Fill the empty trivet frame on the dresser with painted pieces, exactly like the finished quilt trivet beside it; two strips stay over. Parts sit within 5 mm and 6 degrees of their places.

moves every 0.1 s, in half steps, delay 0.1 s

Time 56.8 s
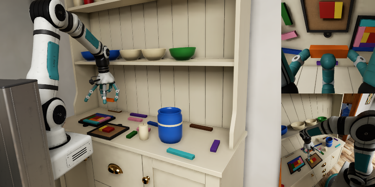C514 R451583553503600504497496600110t500381627i611463630m527539648r513483593l458487649e422476463

R496614500
R497592499502500499500
R499568498
R501550497
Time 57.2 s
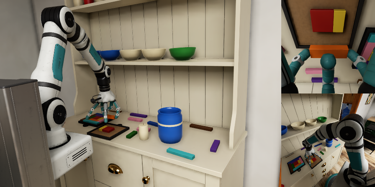C514 R449607554503600504496496600110t500381627i611463630m527539648r513483593l458487649e425481475

R501536497
R501520497
hold
hold
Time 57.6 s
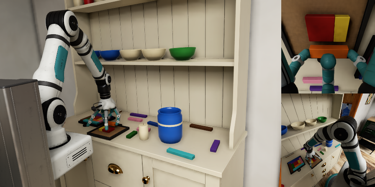C514 R449615555503600504496496600110t500381627i611463630m527539648r513483593l458487649e427484479

hold
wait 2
R505498497
hold
hold
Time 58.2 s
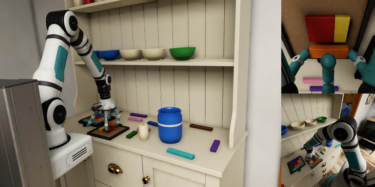C514 R450615554503600504496496600110t500381627i611463630m527539648r513483593l458487649e427484479

hold
R501502497500498500500
R501508495
R502514496
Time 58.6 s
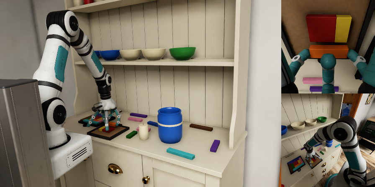C514 R450616554503600504495496600110t500381627i611463630m527539648r513483593l458487649e427484480

R501516497
R498514497
R499510494
R499504494
